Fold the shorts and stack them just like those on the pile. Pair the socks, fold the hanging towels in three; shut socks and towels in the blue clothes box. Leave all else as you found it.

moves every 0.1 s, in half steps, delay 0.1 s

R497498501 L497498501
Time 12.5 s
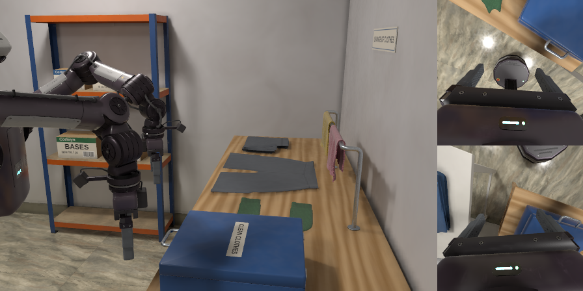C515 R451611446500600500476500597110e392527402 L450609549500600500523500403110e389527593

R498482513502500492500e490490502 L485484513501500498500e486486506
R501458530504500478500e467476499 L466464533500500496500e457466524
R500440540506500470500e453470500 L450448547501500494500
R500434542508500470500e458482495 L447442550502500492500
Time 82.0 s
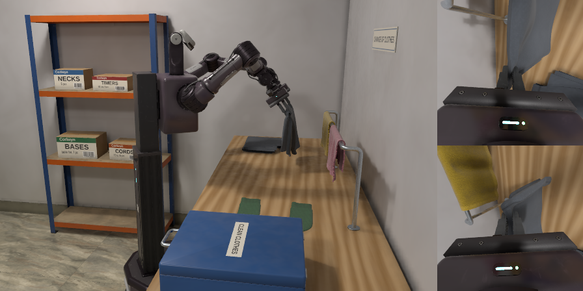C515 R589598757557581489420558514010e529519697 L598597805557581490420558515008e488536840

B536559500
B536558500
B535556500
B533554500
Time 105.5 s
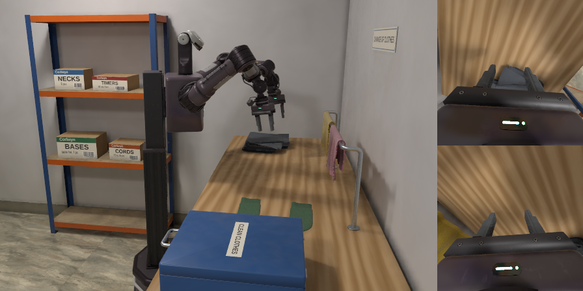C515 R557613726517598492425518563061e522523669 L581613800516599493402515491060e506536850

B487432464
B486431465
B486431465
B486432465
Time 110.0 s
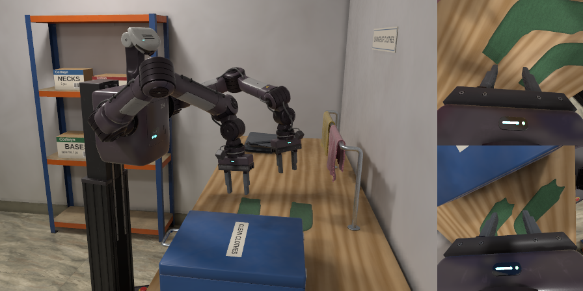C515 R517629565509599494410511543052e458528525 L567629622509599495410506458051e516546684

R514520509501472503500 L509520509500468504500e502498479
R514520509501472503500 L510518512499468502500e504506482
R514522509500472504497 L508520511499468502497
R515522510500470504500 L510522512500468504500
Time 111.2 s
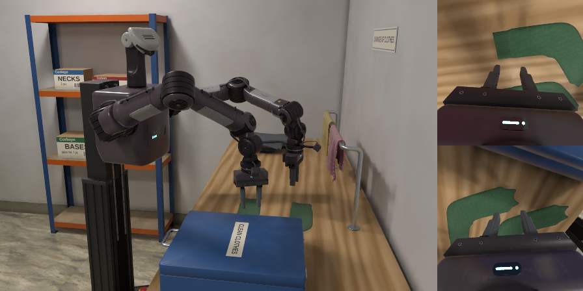C515 R528644571502600499402502479043e470539534 L575645629502600500462501407042e519556677

R513518506501474503500e520526519 L508518511501470503500
R506512505501484503500e513520511 L502512505499482502500
R499504502500494500500
L496498500
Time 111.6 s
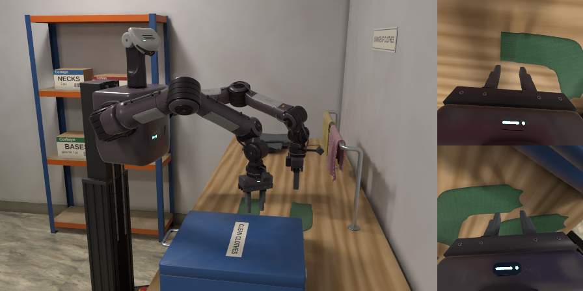C515 R531649572499600500408500461040e474543537 L578649631500600500482500402039e520560675

L496498500500500500500
hold
hold
R498498499
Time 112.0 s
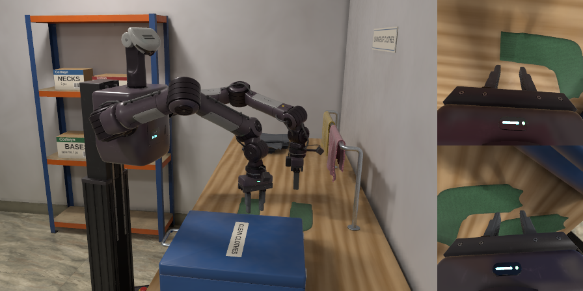C515 R531649572500600500408500461040e474543537 L577649631500600500482500402039e520560675

hold
R498506499498500499500 L500506500
R499524497493500497500 L510522498
R503538495489500495500e519538511 L517536497
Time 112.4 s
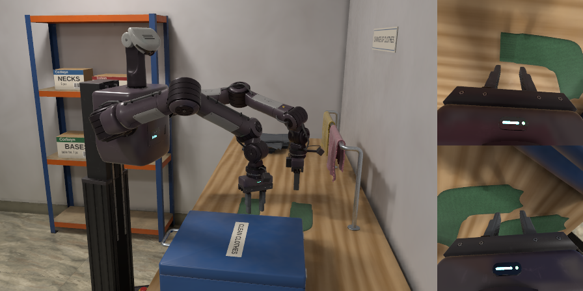C515 R531650572501600499408500461040e474543538 L578650631500600500482500402039e520560674

R504540495489500495500e519542511 L520540496
R503538495489500495500 L518538495
R502538496489500495500 L515538496
R499534497493500497500e514538511 L511534496
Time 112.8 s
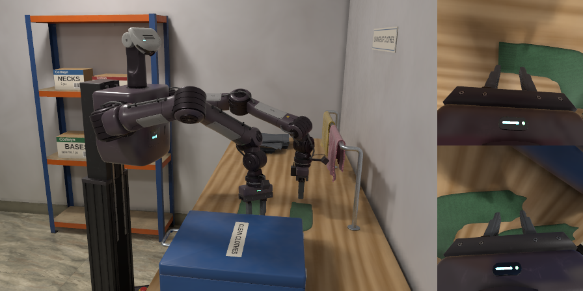C515 R533659571504599490408500461040e477549540 L583659630500600500482500402039e520567666

R498526499496500498500e510536503 L503526499
R498522499e507528503 L497520501
R498520499 L495520502
R498516499 L495514502
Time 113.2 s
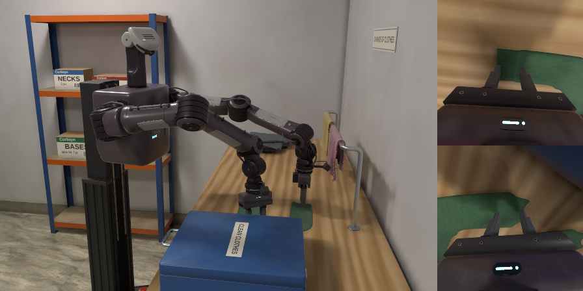C515 R533665571505599488408500461040e479555541 L585665629500600500482500402039e519572660

L493506501
R496500500
hold
hold
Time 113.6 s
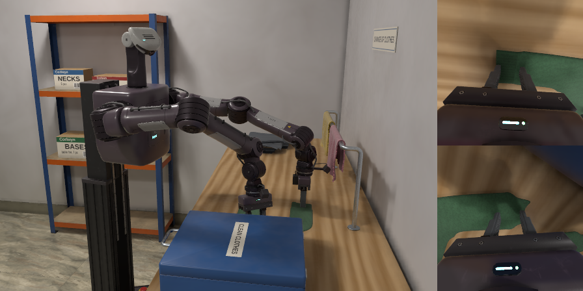C515 R533667571505599488408500461040e479557541 L585667629500600500482500402039e519574659

hold
hold
L489496504
hold
hold
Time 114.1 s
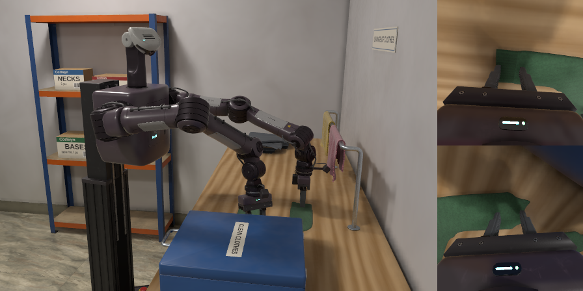C515 R533667571505599488408500461040e479557541 L584667630500600500482500402039e519573660

hold
hold
R498500499 L493500501
R498502499 L493502501
R498504499 L493504501
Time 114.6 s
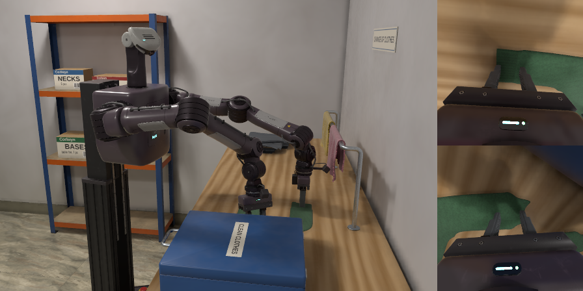C515 R533667571505599488408500461040e479557541 L584667630500600500482500402039e519573661

R498504499 L495506502
R496504498 L495504502
R496506498 L493504501
R498506499 L493504501
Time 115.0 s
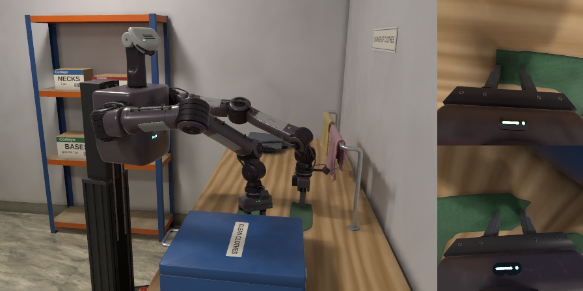C515 R533668571505599488408500461040e480558541 L584669630500600500482500402039e519574660

R498504499 L495504502
R498502499 L495504502
R498502499 L493504501
R498502499 L493504501
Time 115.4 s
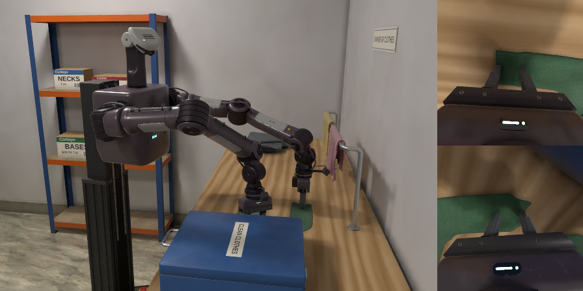C515 R533669571505599488408500461040e480559541 L584670630500600500482500402039e519575659

R498502499 L493506501
R499504497500500500495 L493506501500500500496
R503504499 L492504498
R504504502500500500490 L491504496500500500490
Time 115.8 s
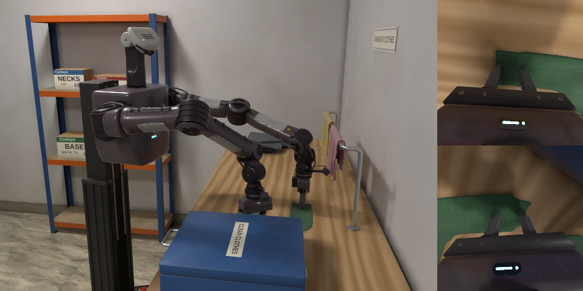C515 R533670571505599488408500461040e480559542 L584670630500600500482500402039e519576659

R504504502 L492506494
R502504501500500500496 L492506494500500500493
R504504502 L492504494
R504506502500500500495 L492504494499500502495
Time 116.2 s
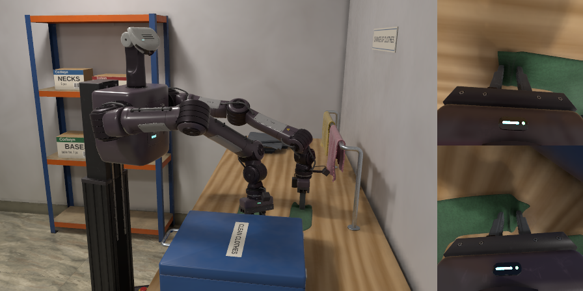C515 R534670571506599488408500461026e480559542 L584670628501600500482500402026e519576658

R504506502 L492504494
R504506502500500500496 L490504493500500500495
R505506503 L491504491
R504506502500500500491 L493506492500500500492
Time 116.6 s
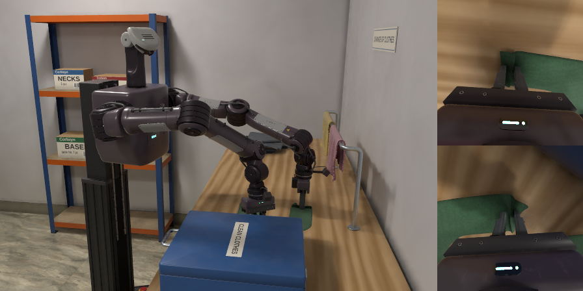C515 R536670572505599488408500461017e481560544 L584670627500600500483500402016e518576656

R504506502500500500491 L493506492500500500492
R502506501499500502495
L493504497499502502495
L492506498
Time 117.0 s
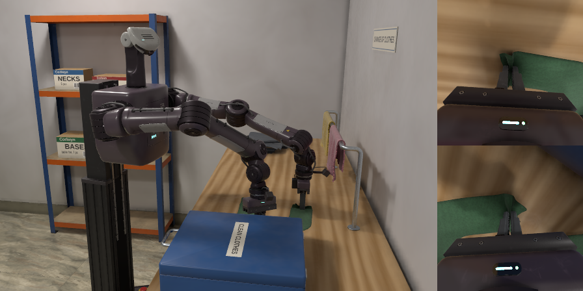C515 R537670572505599488408500461003e481560545 L584670626501600501483501402004e518577655

L492506498500500500500
R498504499
hold
L491504500
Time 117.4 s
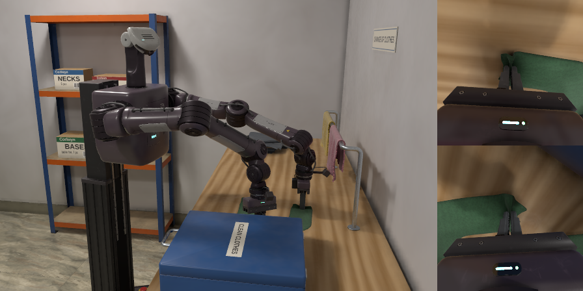C515 R537670572505599487408500461003e481560545 L584670626500600501482501402003e518577654

hold
hold
R498496499 L493496501
R498488499499500497500 L493488501499500502500
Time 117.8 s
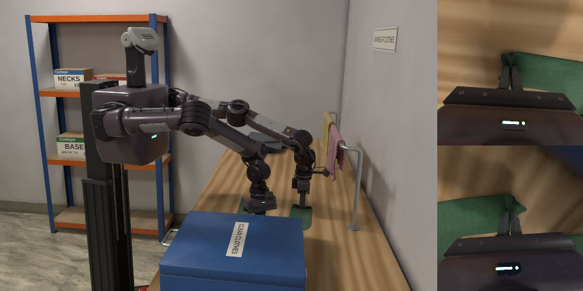C515 R537669572505599487408499461003e481560545 L584670626501600501482501402003e518577655

R496482498 L493480501
R494476499 L490474502
R488468501 L483468503
R484462501 L478460505
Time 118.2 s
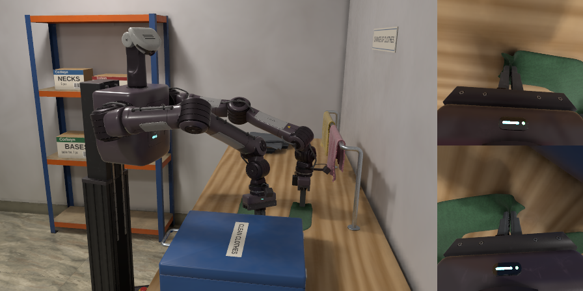C515 R537665572506599487408500461003e481558544 L583666626500600500482500402003e519574657

R481460502 L475458506
R480460499 L476458504
R480460499 L477460502499500502500
R480460499 L477460502
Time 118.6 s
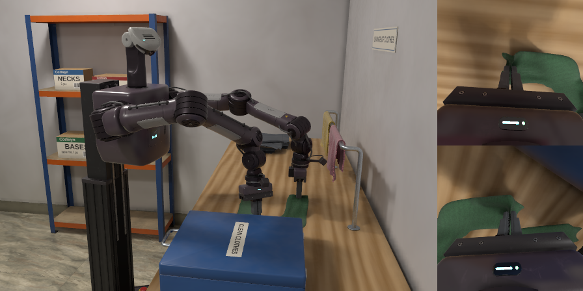C515 R533657573506599487408500461003e478552541 L579657626500600500482500402003e520567666

R481460502 L479458503500498500500e499470520
R480462499 L477460502e497462516
R470468499500498500500 L466468501
R457478497e484482479 L453476500
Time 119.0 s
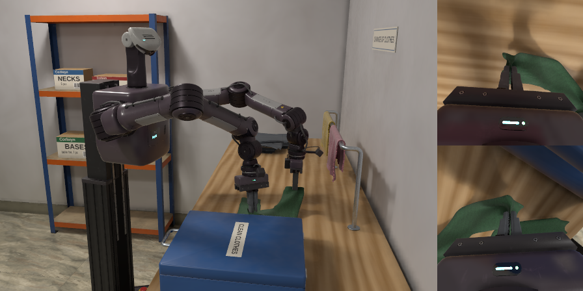C515 R529649573506599487408500461003e476547537 L575648627500600499483499401003e520560673

R453482495e482480478 L449480500e495476529
R453482495500498500500 L449482500500498500500e494478526
R453482495 L449480500e495486524
R453484495 L448482502e495490524
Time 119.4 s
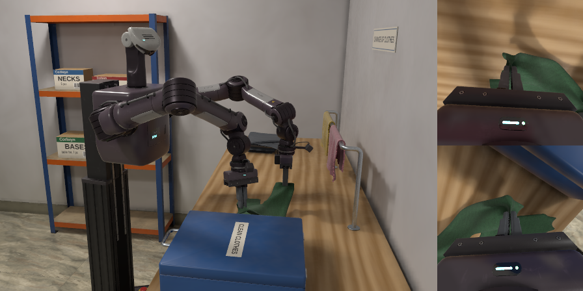C515 R519644572506599487409501460003e471542532 L564644627500600500484500401003e519554681

R454494498500498500500 L447494503500498500500
R455506501500496500500 L444508506499496502500
R455512501 L445512509499496502500
R458514500500496500500 L446514510500496500500
